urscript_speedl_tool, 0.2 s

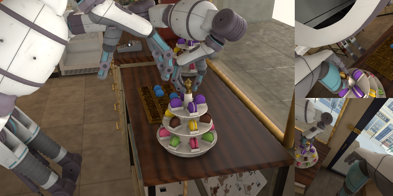R -42 261 618, -1 100 0, 100 1 3, 119, tips 21 -14 152, 30 130 154, 6 130 155. L 130 458 927, -1 100 -1, 100 1 -9, 17, tips 21 -39 153, 34 -76 154, 9 -76 154. Base. Camera 1563, -2 47 88, 100 4 0

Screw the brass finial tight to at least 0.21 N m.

speedl(in_tool([0.000, 0.000, 0.000, 0.00, 0.00, 0.00]), a=5) # right
rq_move(0) # right
set_thumb([0.000, 0.000, 0.000]) # right
set_index([0.000, 0.000, 0.000]) # right
set_middle([0.000, 0.000, 0.000]) # right
speedl(in_tool([-0.001, 0.002, 0.002, 0.02, 0.01, 1.04]), a=5) # left
rq_move(250) # left
set_thumb([0.000, 0.000, 0.000]) # left
set_index([0.000, 0.000, 0.000]) # left
set_middle([0.000, 0.000, 0.000]) # left
set_base([0.000, 0.000, 0.00])
